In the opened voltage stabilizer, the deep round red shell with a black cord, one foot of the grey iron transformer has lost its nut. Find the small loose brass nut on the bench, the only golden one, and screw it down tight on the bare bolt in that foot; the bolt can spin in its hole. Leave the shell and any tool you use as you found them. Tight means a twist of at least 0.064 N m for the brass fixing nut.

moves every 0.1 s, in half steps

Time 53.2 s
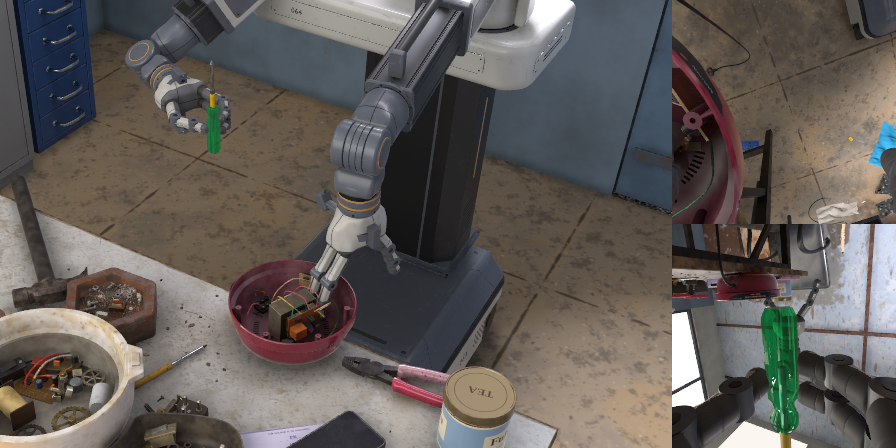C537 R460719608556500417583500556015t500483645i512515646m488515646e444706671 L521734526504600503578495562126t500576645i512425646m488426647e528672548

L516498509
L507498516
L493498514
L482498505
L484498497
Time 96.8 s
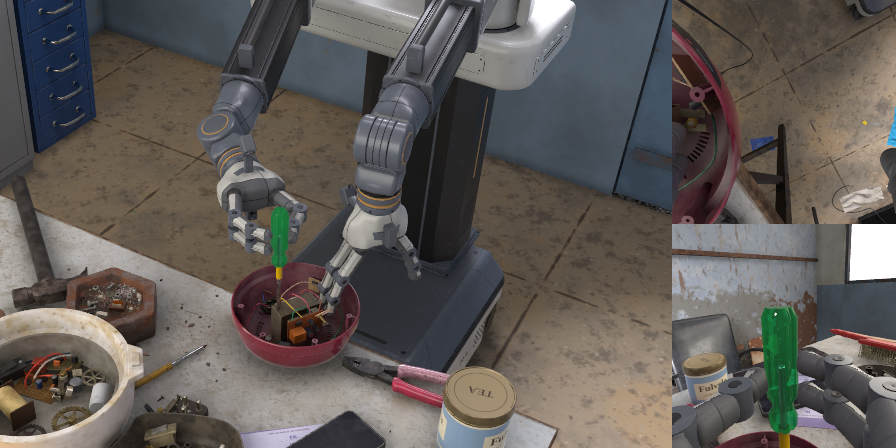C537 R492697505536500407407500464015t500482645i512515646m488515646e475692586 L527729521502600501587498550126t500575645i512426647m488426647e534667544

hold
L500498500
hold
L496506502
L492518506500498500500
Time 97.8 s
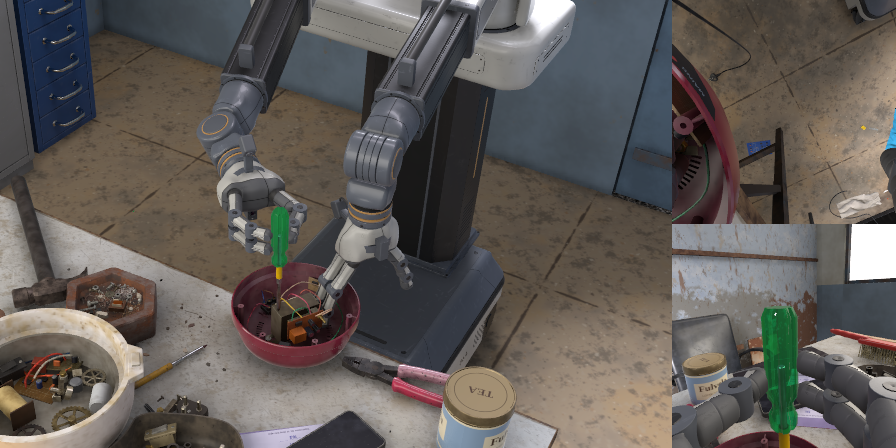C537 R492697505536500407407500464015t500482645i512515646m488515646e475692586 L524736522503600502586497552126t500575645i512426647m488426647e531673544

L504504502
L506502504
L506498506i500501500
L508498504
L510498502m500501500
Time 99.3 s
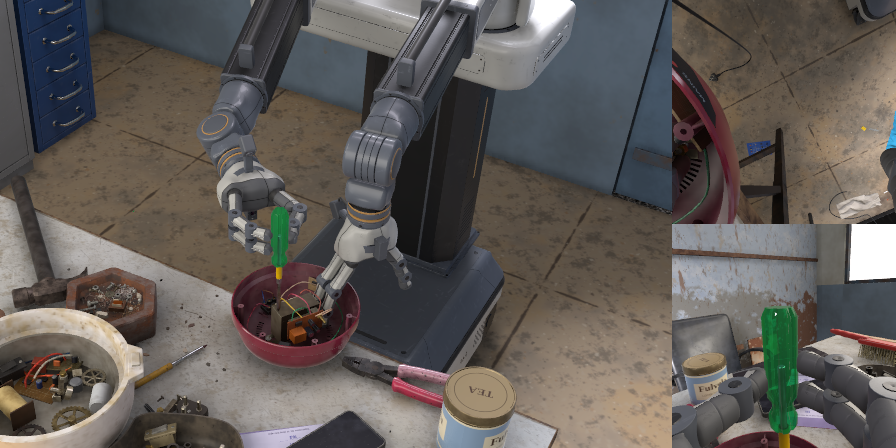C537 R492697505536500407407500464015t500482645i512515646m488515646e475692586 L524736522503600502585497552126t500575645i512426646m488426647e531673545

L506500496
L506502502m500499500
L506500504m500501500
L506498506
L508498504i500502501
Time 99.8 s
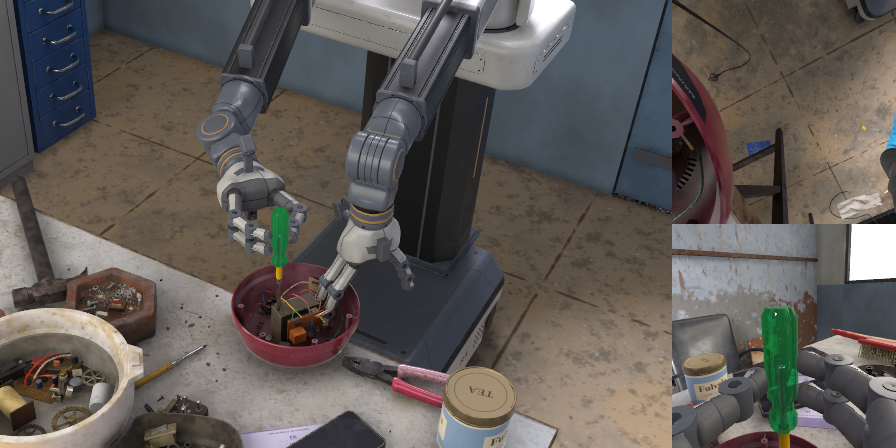C537 R492697505536500407407500464015t500482645i512515646m488515646e475692586 L525736522502600502586497552126t500575645i512424646m488425646e532674545

L510500502i500503501
L508498502
L504492506
L496494508
L490500508
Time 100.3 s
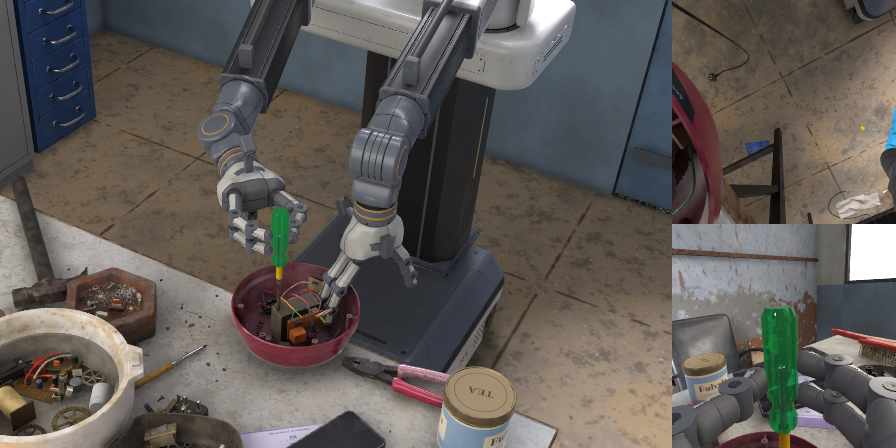C537 R492697505536500407407500464015t500482645i512515646m488515646e475692586 L526736523503600502586497552126t500576645i512427647m488426646e533673546

L490504502i500499500
L492502496
Rt500523489i500484494m500484493 L492500494
L490496496m500498500
L492496496
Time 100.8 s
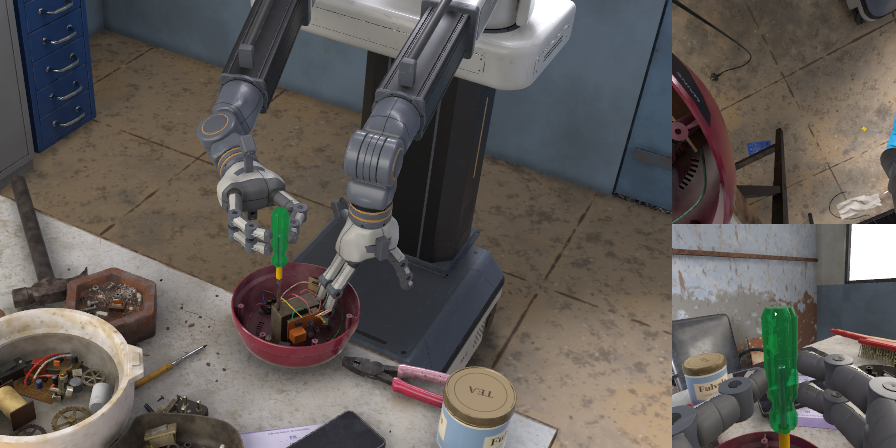C537 R492697505536500407407500464015t500483645i512515646m488515646e475692586 L524736522502600502585497552126t500575645i512426647m488427647e532673545

L500498496m500498499
L506500496
L508502500
L506502504
L506498506m500501500
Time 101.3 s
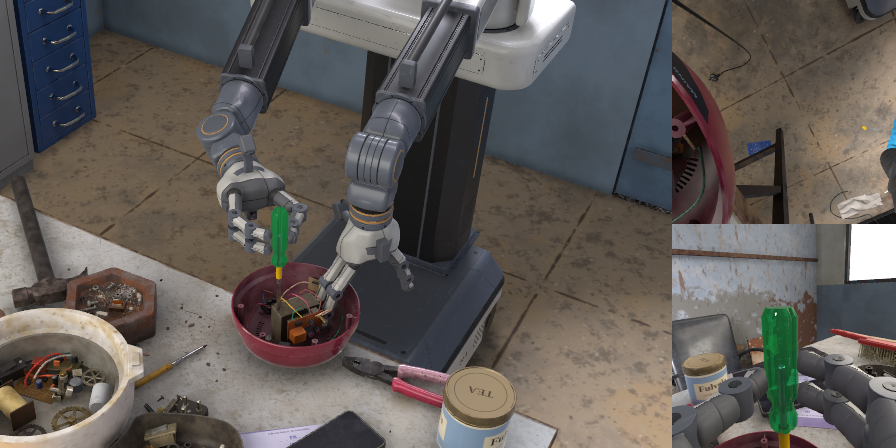C537 R492697505536500407407500464015t500483645i512515646m488515646e475692586 L525737522502600502586497551126t500575645i512424646m488425646e532674545

L508498504i500502501m500501501
L510498500i500503501
L508498502i500503501
L502494506
L496494508i500503500
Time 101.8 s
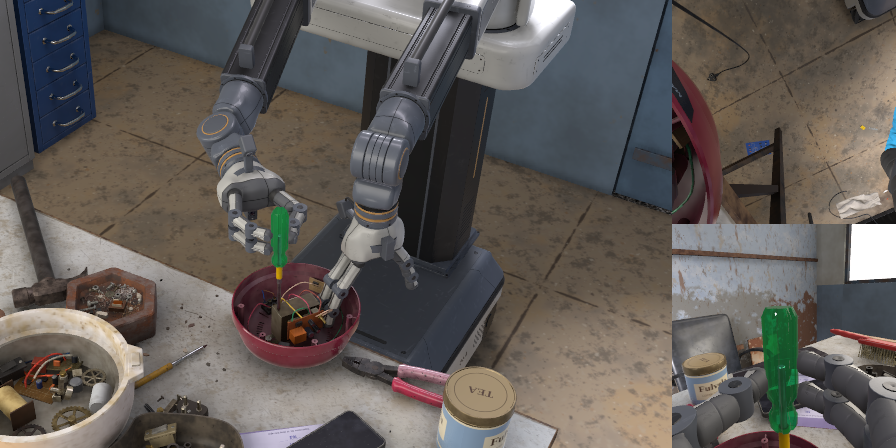C537 R492697505536500407407500464015t500483645i512515646m488515646e475692586 L526736523502600502586497552126t500576645i512426647m488425647e533673545

L490500508i500502500
L490504502i500499500
L490502498
L492500494i500498500
L490498496m500498499
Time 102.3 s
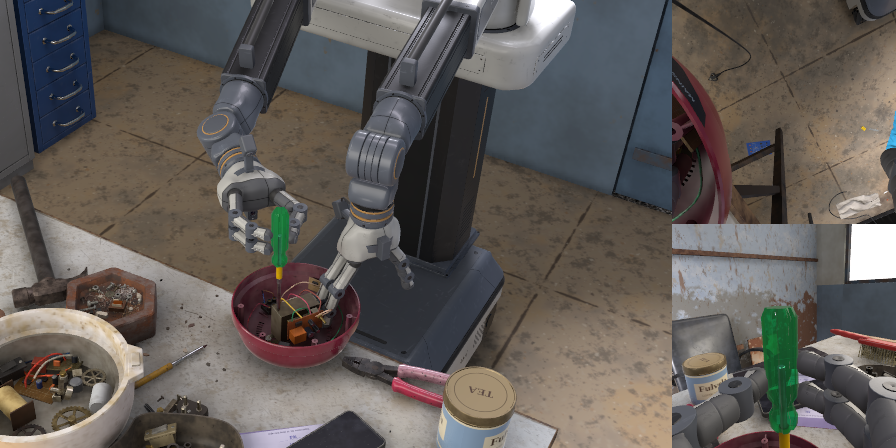C537 R492697505536500407407500464015t500483645i512515646m488515646e475692586 L525736523502600502585497552126t500575645i512427647m488427647e532674545

L492496496
L500498496
L504500496m500498499
L506502500
L506502504m500501500
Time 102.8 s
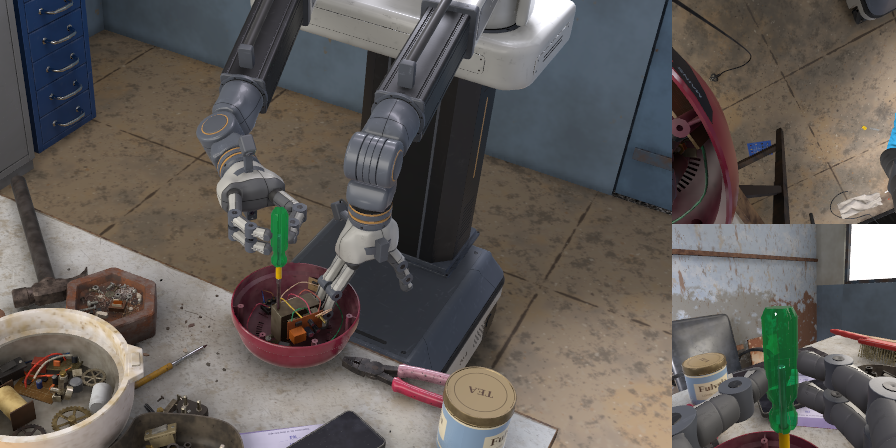C537 R492697505536499407407500464015t500483645i512515646m488515646e475692586 L524737522502600502586497551126t500575645i512425646m488425646e531674544

L508500506i500501500m500501500
L508498504
L510500500i500503501m500501501
L508498502i500503501
L504494506i500503501
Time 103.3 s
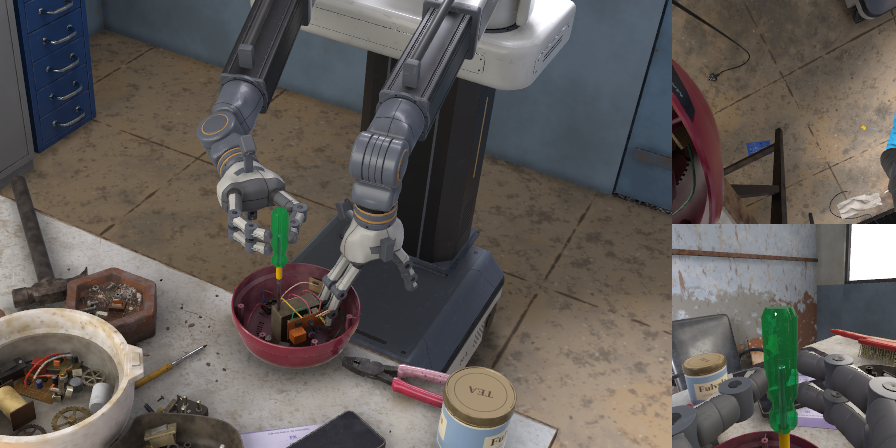C537 R492697505536499407407500464015t500483645i512515646m488515646e475692586 L526737523502600502586497551126t500576645i512425646m488425646e533674545

L496494508i500504501m500502501
L490500508i500502501
L490504502i500499500
L492502498
L492498494m500499499
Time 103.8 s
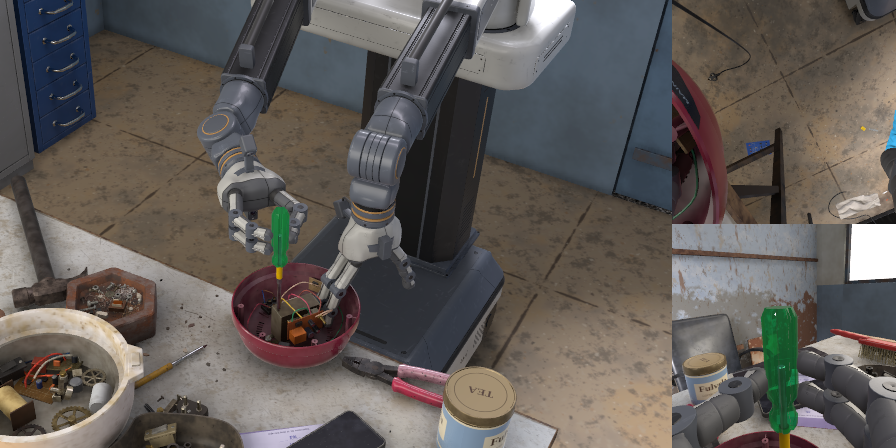C537 R492697505536500407407500464015t500483645i512515646m488515646e475692586 L525736523502600502585497552126t500576645i512427647m488428648e532674546

L492494496m500498499
L496484496
L502472498i500499500m500497499
L508464496498500500500
L512464496498500502500
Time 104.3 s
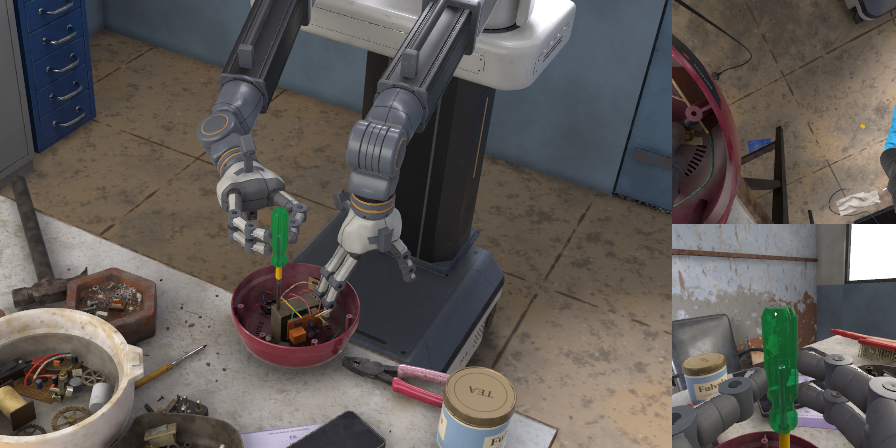C537 R492697505536499407407500464015t500483645i512515646m488515646e475692586 L525731522502600501585497552126t500575645i512425647m488425646e532670545

L510470496m500501500
L506482498m500501500
hold
L500498502
hold
L500500502
L496512502
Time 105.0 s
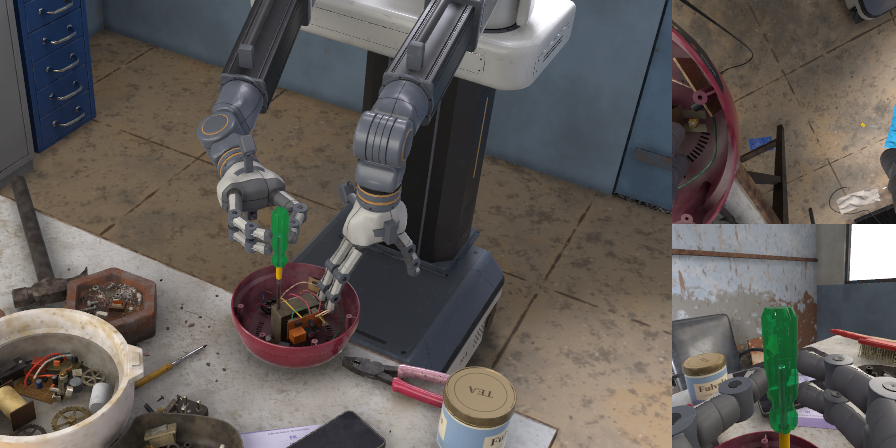C537 R492697505536500407407500464015t500483645i512515646m488515646e475692586 L526728521502600501586498552126t500575645i512426647m488427647e534667544

L492526504500500498500
L490534504
L492532502502502498500
L496522500
L500512498500500500500
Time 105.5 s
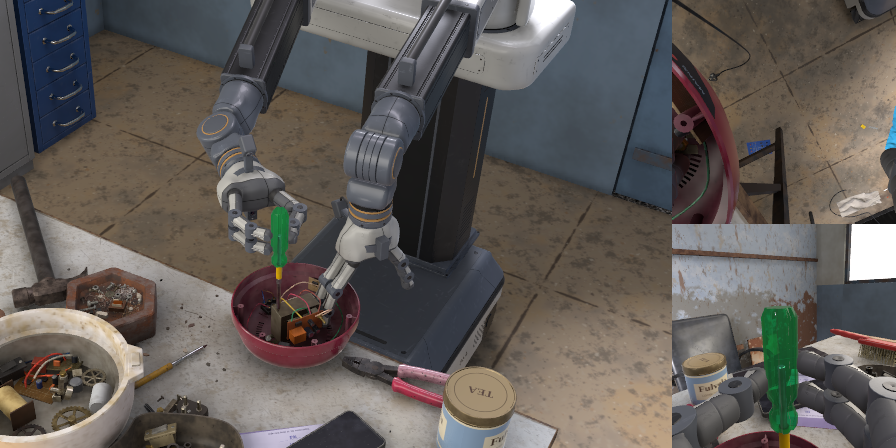C537 R492697505536500407407500464015t500483645i512515646m488515646e475692586 L525736522503600502586496551126t500575645i512425647m488427647e531673544

L502504500
L504504504i500501500
L506500506i500502500
L508498506
L510498502i500504501
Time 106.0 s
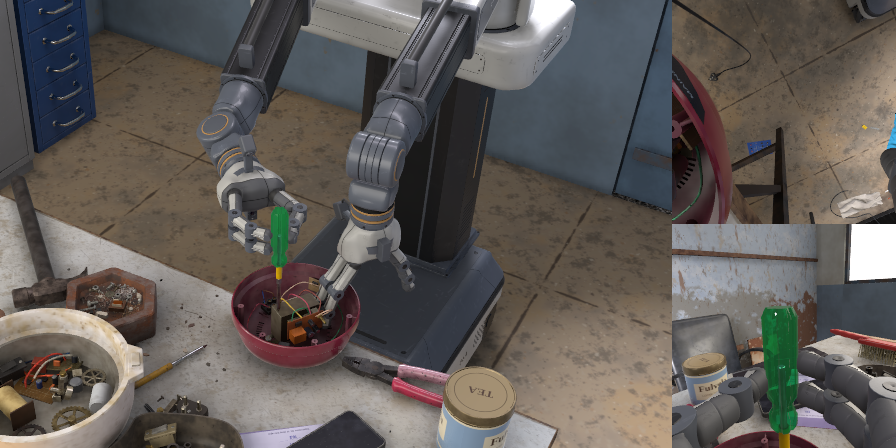C537 R492697505536499407407500464015t500483645i512515646m488515646e475692586 L525737522502600502586497551126t500575645i512424646m488426646e532674545

L510500500
L506496502i500503501
L498492508i500502501
L492496508
L488504506i500500501
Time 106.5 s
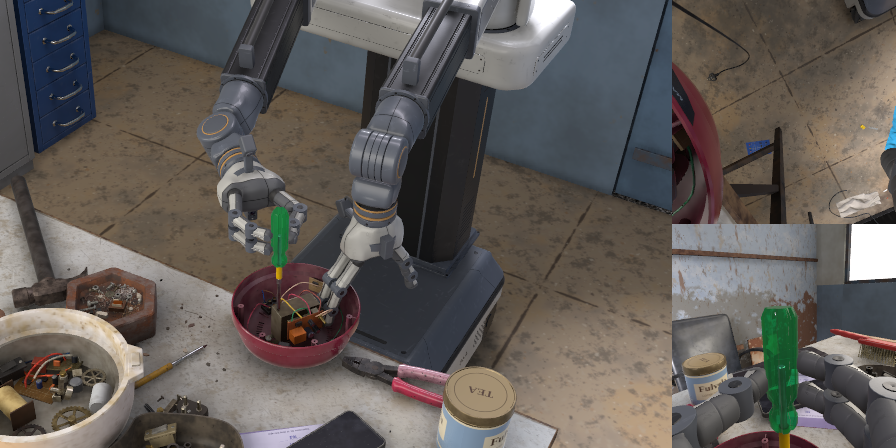C537 R492697505536499407407500464015t500483645i512515646m488515646e475692586 L526736523503600502586497551126t500576645i512428647m488426646e533673546

L492504498i500499500
L492500496i500498500m500499500
L492498496i500498499
L490498496
L496498496i500498499m500498500
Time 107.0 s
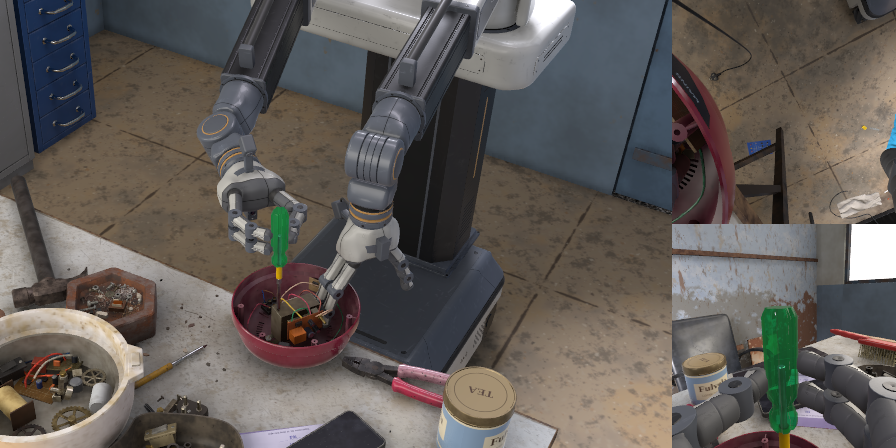C537 R492697505536499407407500464015t500483645i512515646m488515646e475692586 L524736522503600502586497552126t500575645i512426647m488427647e531674545

L502498496
L506500498i500499500m500499500
L506502502i500501500
L506500504m500501500
L508498506i500502501m500502500
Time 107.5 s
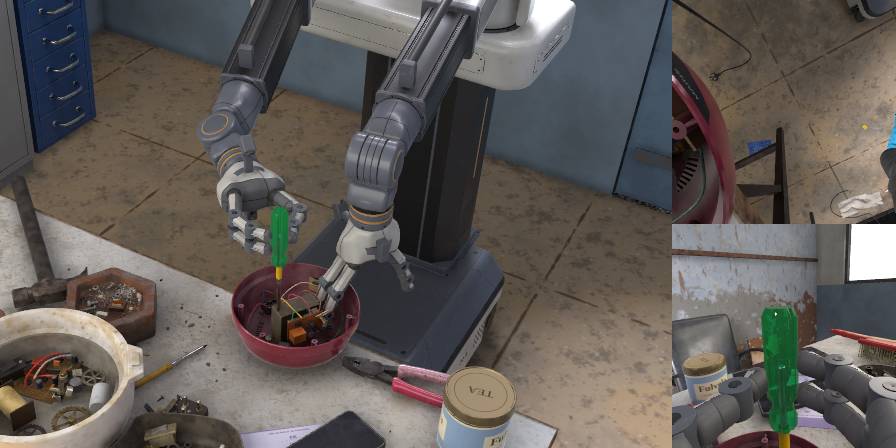C537 R492697505536499407407500464015t500483645i512515646m488515646e475692586 L525737522503600502586497551126t500575645i512424646m488424646e532674545

L510498502
L510500500i500502501m500502500
L506496504i500503501
L500494508i500503501
L492498508i500503501
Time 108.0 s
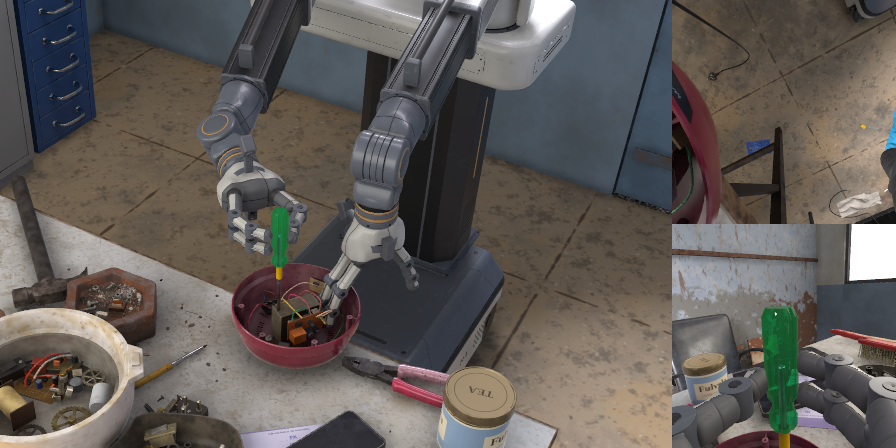C537 R492697505536499407407500464015t500483645i512515646m488515646e475692586 L527736523503600502586497551126t500576645i512426647m488426646e533673546

L488504506i500501500
L490504500
L492502496i500499500m500498500
L490498494
L490496496i500498500
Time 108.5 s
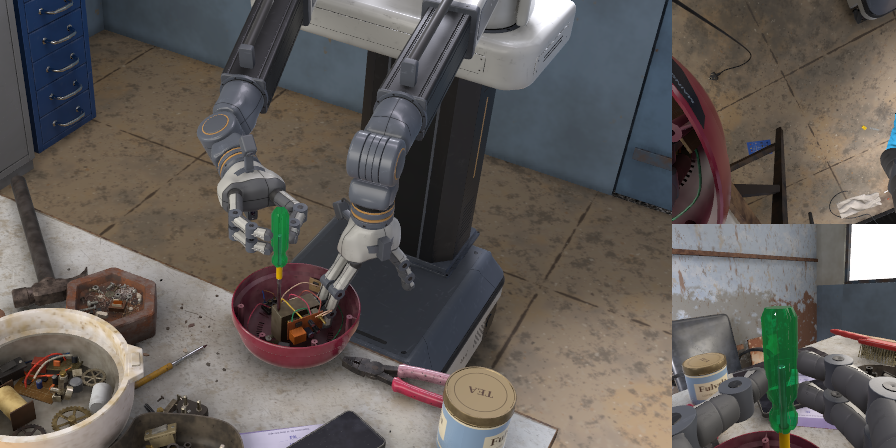C537 R492697505536499407407500464015t500483645i512515646m488515646e475692586 L525736522502600501585497552126t500575645i512427647m488427647e532674545

L496498496
L504500496m500499500
L506502498m500499500
L506502502
L506500504i500501500
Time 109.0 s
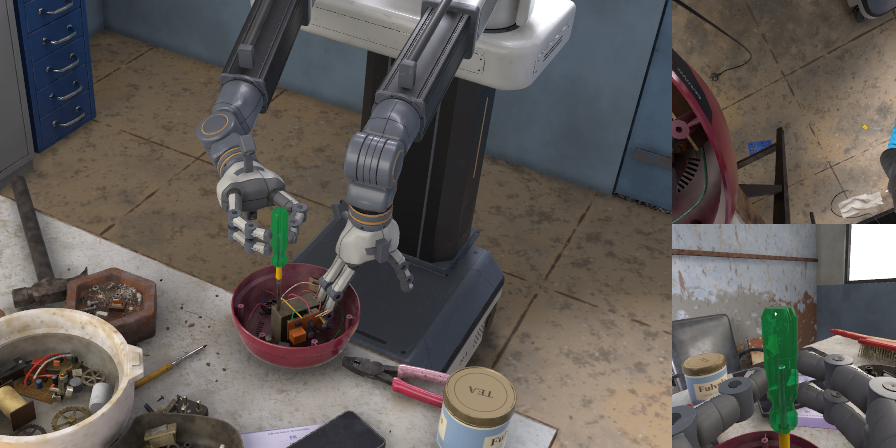C537 R492697505536499407407500464015t500483645i512515646m488515646e475692586 L525737522502600502586497551126t500575645i512424646m488424646e532674544

L508498506i500502500m500501500
L510500502
L510500502i500503501m500503500
L506496504
L500492508i500503501
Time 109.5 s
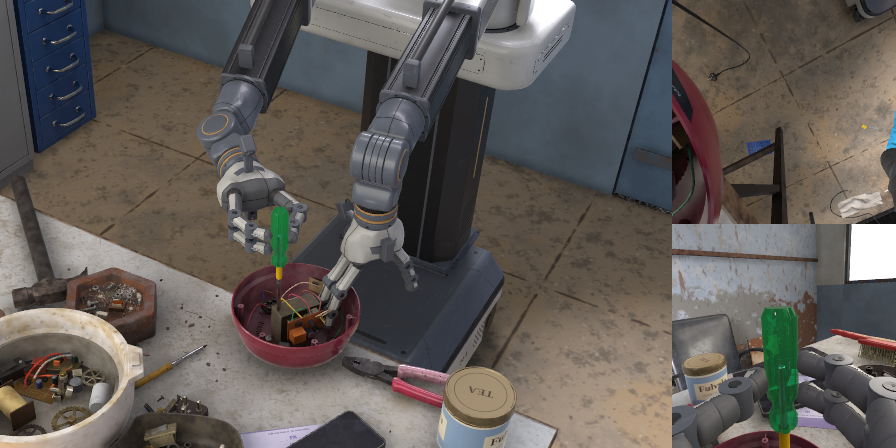C537 R492697505536499407407500464015t500483645i512515646m488515646e475692586 L526737522502600502586497551126t500576645i512425646m488426646e533674545

L494498508i500503501m500501501
L488504506i500501500
L490504498i500499500m500499500
L492500494m500499500
L492498494i500498500
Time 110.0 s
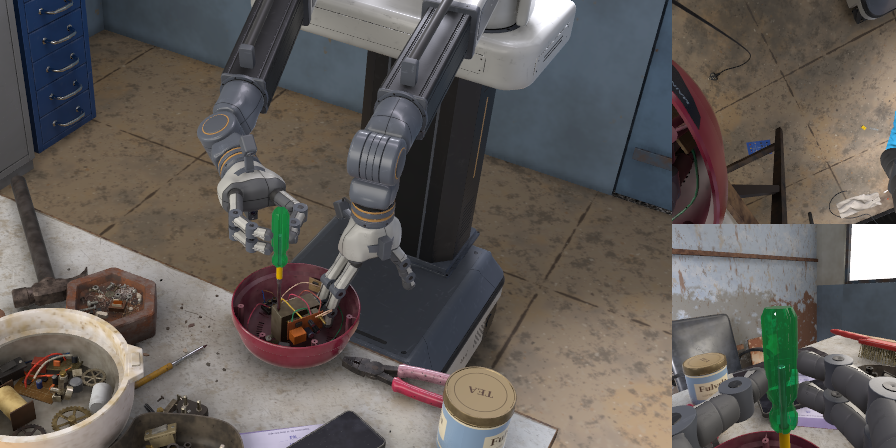C537 R492697505536500407407500464015t500483645i512515646m488515646e475692586 L525736523502600501585497552126t500576645i512427647m488428647e532674545

L492498498m500497499
L496498496
L502500496i500499500
L504500498
L506502502
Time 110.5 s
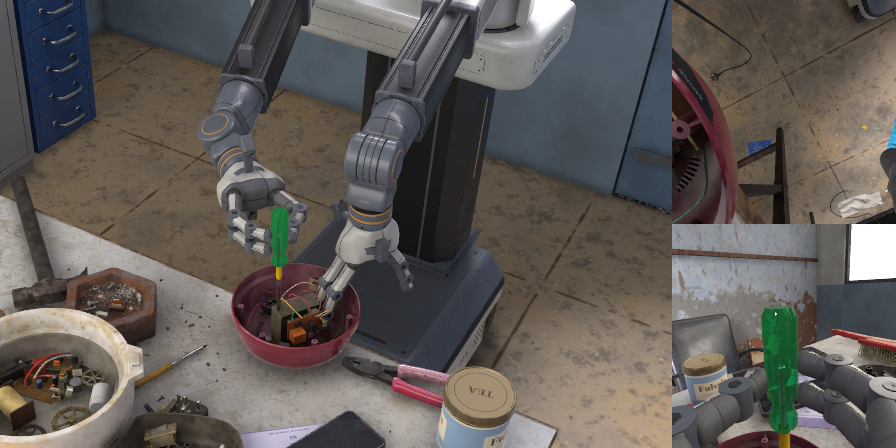C537 R492697505536499407407500464015t500483645i512515646m488515646e475692586 L525737522503600502586497551126t500575645i512425646m488425646e532674544

L506500504i500501500
L508498504
L510500502i500503501m500501500
L510500502i500503501m500502500
L506496504i500504501
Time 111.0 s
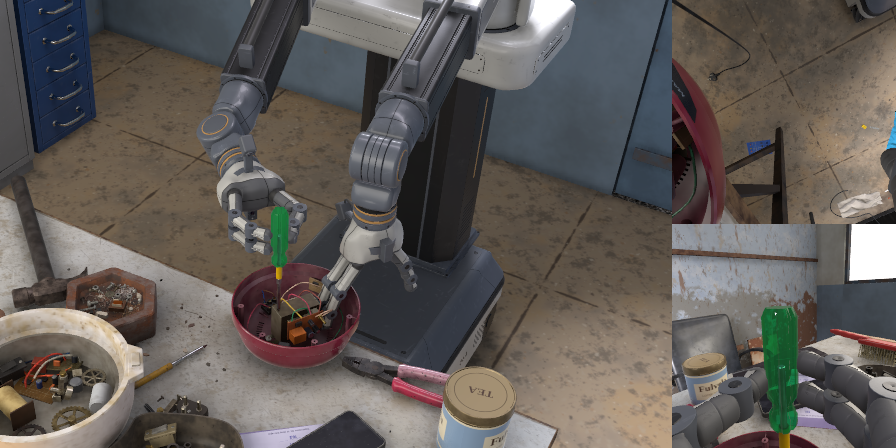C537 R492697505536499407407500464015t500483645i512515646m488515646e475692586 L526737522502600502586497551126t500576645i512424646m488425646e533674545

L500492508m500502501
L494498508i500503501
L488504506
L490504498i500499500
L492500496m500499500
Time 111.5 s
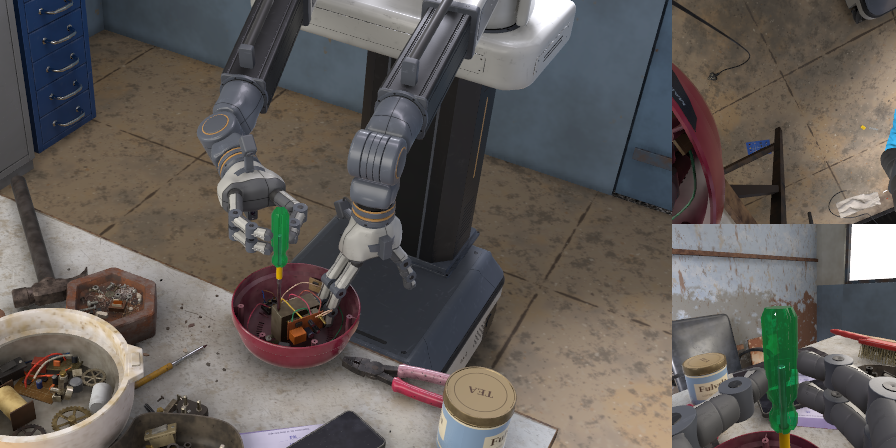C537 R492697505536500407407500464015t500483645i512515646m488515646e475692586 L526737523503600501585497552126t500576645i512428647m488428647e532674546

L492496494
L494490496i500498499
L500480498i500498499m500498499
L506468498i500499500
L510462496498500502500
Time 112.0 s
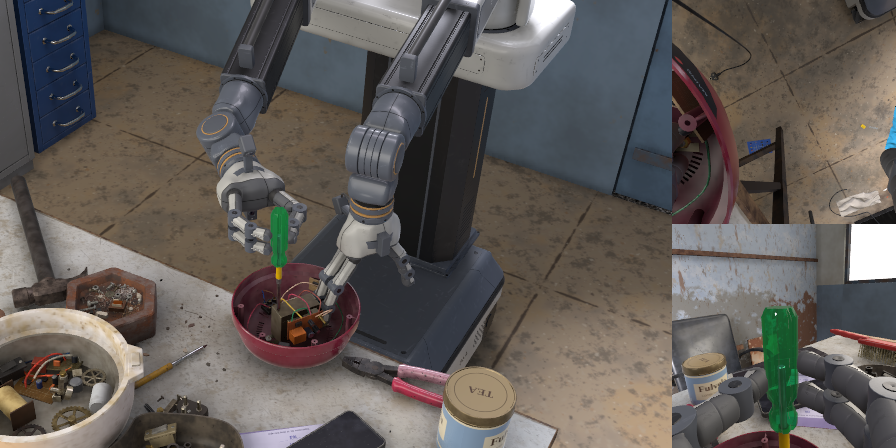C537 R492697505536499407407500464015t500483645i512515646m488515646e475692586 L525733522503600502586497551126t500575645i512426646m488426646e532671545

L510464496m500501500
L508474498m500501500
hold
hold
hold
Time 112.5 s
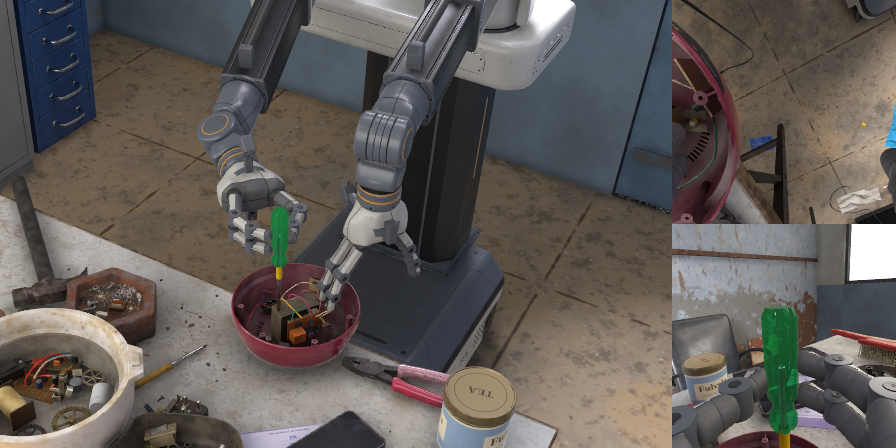C537 R492697505536499407407500464015t500483645i512515646m488515646e475692586 L526728521502600501586498552126t500575645i512426647m488426646e534667545

L498514502
L494528502502502498500
L492536502
L492532500
L496522500
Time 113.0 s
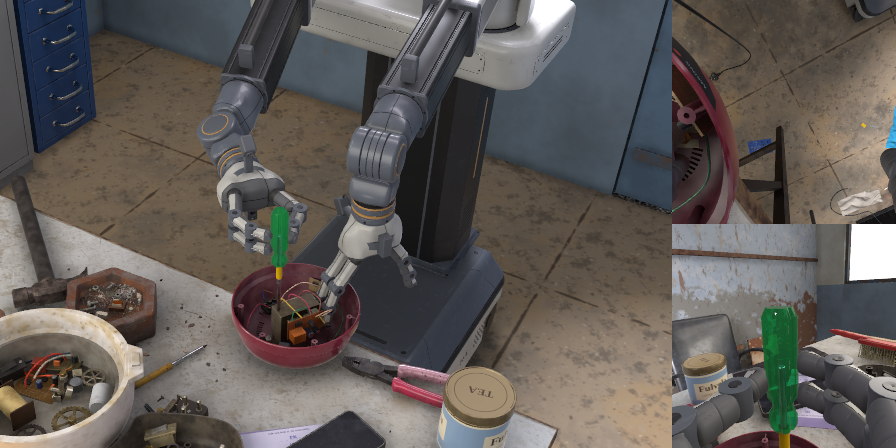C537 R492697505536500407407500464015t500483645i512515646m488515646e475692586 L525735521503600502586497551126t500575645i512426647m488426646e532672544

L498512498
L502506500
L506504502
L508500506i500502500
L508498504i500504501
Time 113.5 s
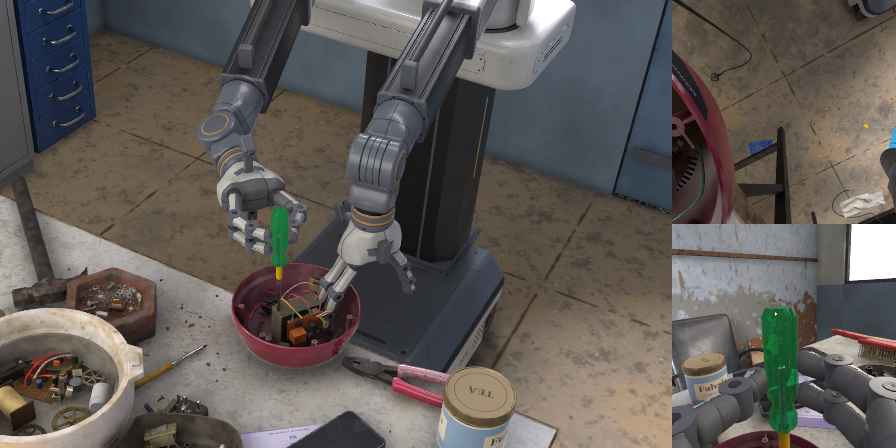C537 R492697505536499407407500464015t500483645i512515646m488515646e475692586 L525737521502600501586497550126t500575645i512423645m488426646e532674544

L508498502
L510500500i500504502m500500501
L506496504i500504502
L500494508500498498500m500501501
L492496508
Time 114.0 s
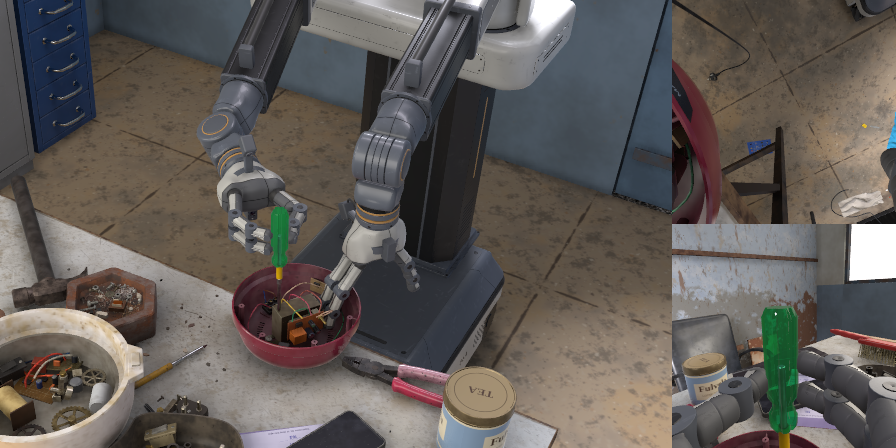C537 R492697505536499407407500464015t500483645i512515646m488515646e475692586 L527736522502600501586497551126t500576645i512427647m488425647e534674545

L490502506i500502501
L492504498
L492502496
L490500494
L490498496i500498499m500499499
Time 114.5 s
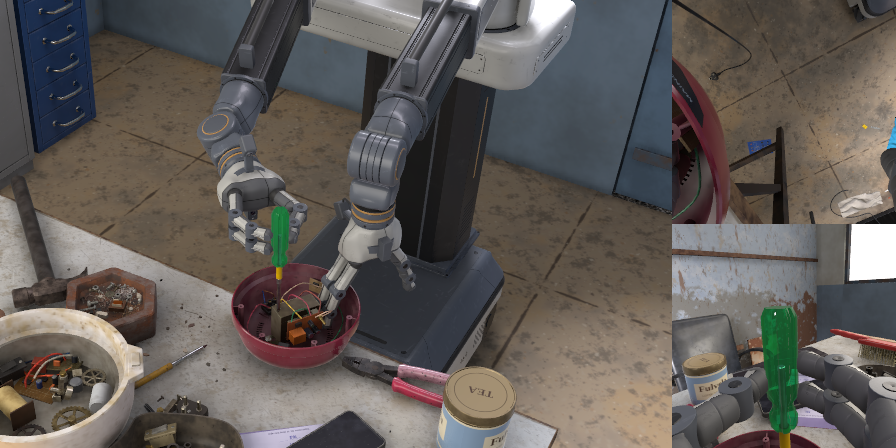C537 R492697505536499407407500464015t500483645i512515646m488515646e475692586 L525736522502600501586497551126t500576645i512430648m488427647e532674545

L496500496
L502500494i500496498
L506502498i500496498
L506504502i500496498
L506502504i500496499
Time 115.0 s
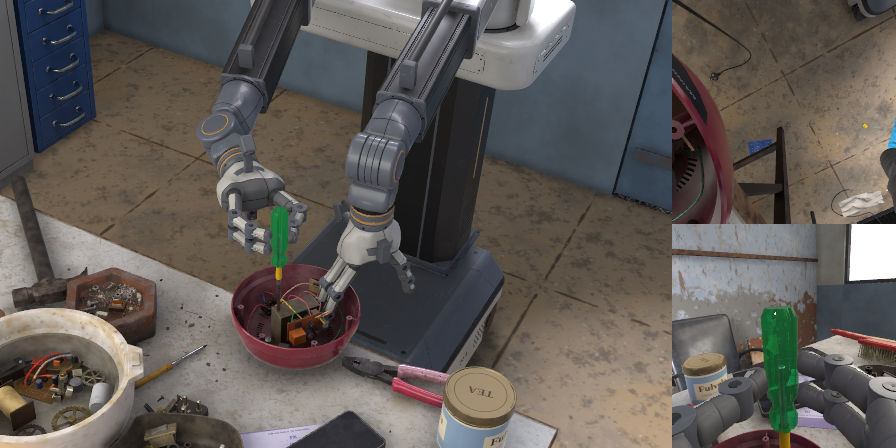C537 R492697505536499407407500464015t500483645i512515646m488515646e475692586 L525737521503600501586497551126t500575645i512427646m488425646e532674544

L506498504
L508498502m500502501
L510500500
L506498504
L498494508i500502501m500502501
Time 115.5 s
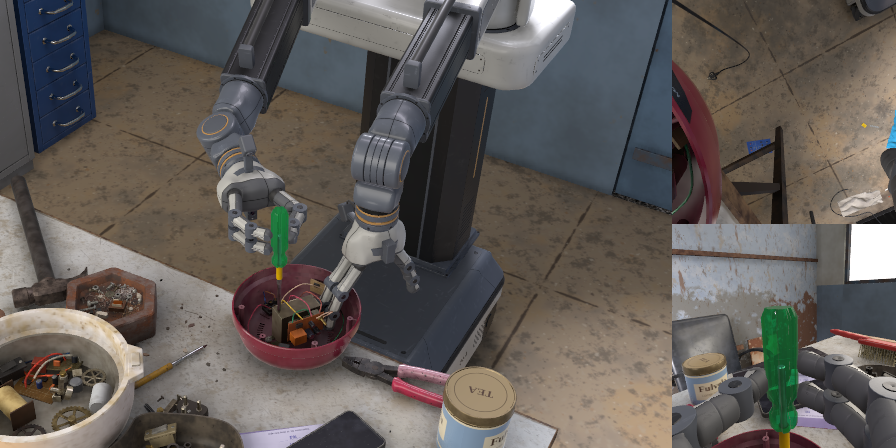C537 R492697505536499407407500464015t500483645i512515646m488515646e475692586 L527737522503600501586497551126t500576645i512423646m488425646e534674545

L492496510
L490502506i500503501
L492504500
L492502496i500503501
L492498494m500499500
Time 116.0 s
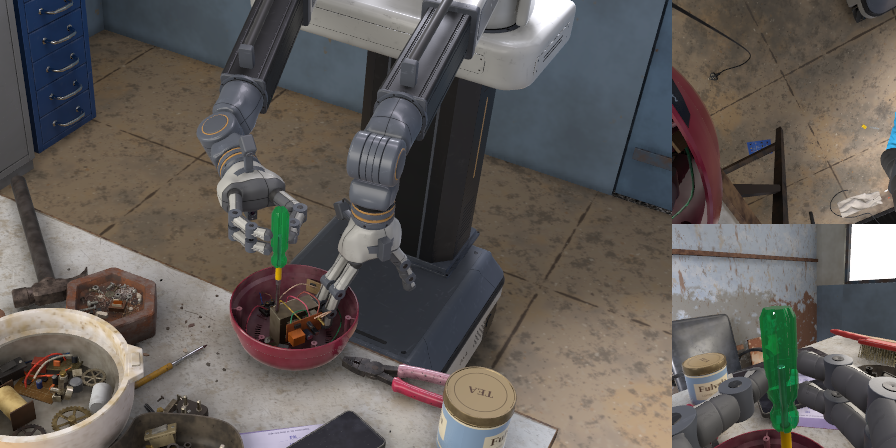C537 R492697505536499407407500464015t500483645i512515646m488515646e475692586 L525737522503600501586497551126t500576645i512425646m488427647e532674545

L494496496m500499500
L498498496i500502501
L504500496
L506502498
L506504502m500499499
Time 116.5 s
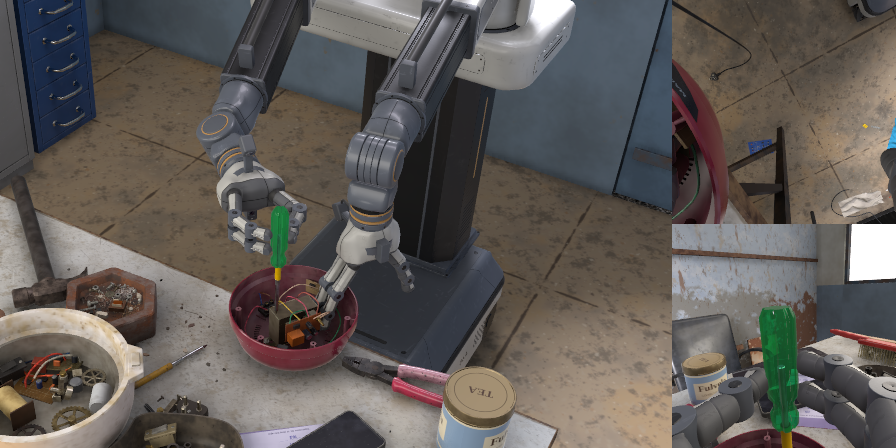C537 R492697505536499407407500464015t500483645i512515646m488515646e475692586 L525736521503600501586497551126t500576645i512427647m488426647e532674544

L506502504i500501500
L508500504i500501500
L510500502i500501500m500501500
L510500502m500502501
L504496504i500502501
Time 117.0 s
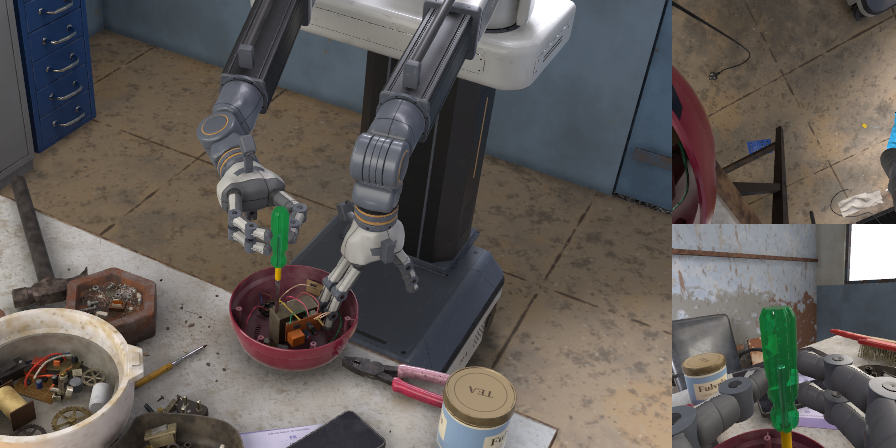C537 R492697505536499407407500464015t500483645i512515646m488515646e475692586 L527737522503600501586497551126t500576645i512425646m488425646e533674545

L498492508
L492496510
L490504506i500502501
L492504500
L492502496
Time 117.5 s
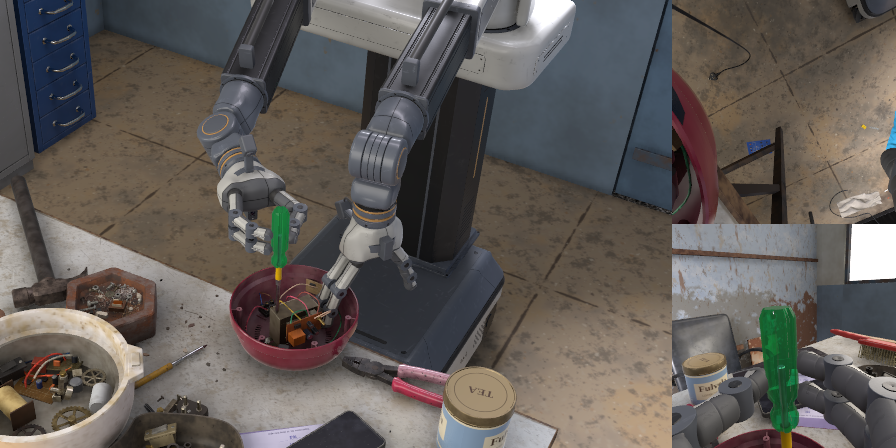C537 R492697505536499407407500464015t500483645i512515646m488515646e475692586 L526736523502600501586497551126t500576645i512426647m488426647e533674545

L494498494
L496490496m500499500
L500478496i500499500
L506468496500500500500
L510462496500500502500i500499499
